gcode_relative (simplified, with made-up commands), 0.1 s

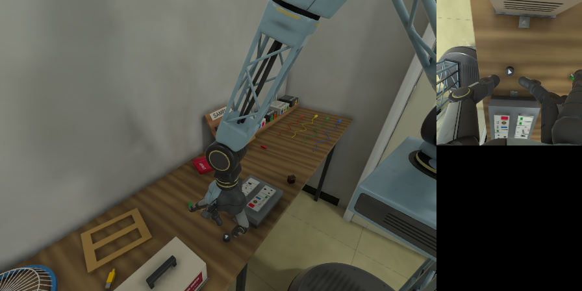R 412 410 870, 0 0 -100, 98 20 0, 38, tips 0 -32 176, 30 125 157, 0 30 178, -30 122 159. Camera 87 687 1431, 67 -52 -53, -62 -79 -2

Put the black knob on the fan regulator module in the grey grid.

G91 G1 X-0.4 Y0.3 Z-1.7 A-0.2 B0.0 C0.0 S38.3
